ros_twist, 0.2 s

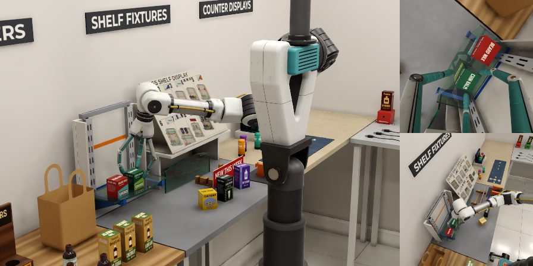R 652 -88 142, 24 3 -97, 97 6 24, 74, tips 0 -43 200, 38 22 199, -38 21 199. Base. Camera -739 1393 837, 57 -77 -27, -80 -59 -1

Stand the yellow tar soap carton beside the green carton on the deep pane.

twist: {linear: {x: -0.098, y: -0.067, z: 0.078}, angular: {x: -0.04, y: 0.05, z: 0.18}}
gripper: {position: 0.074}
thumb: {thumb_x: 0.000, thumb_y: 0.000, thumb_z: 0.000}
index: {index_x: 0.000, index_y: 0.000, index_z: 0.000}
middle: {middle_x: 0.000, middle_y: 0.000, middle_z: 0.000}
cmd_vel: {linear: {x: 0.000, y: 0.000}, angular: {z: 0.00}}
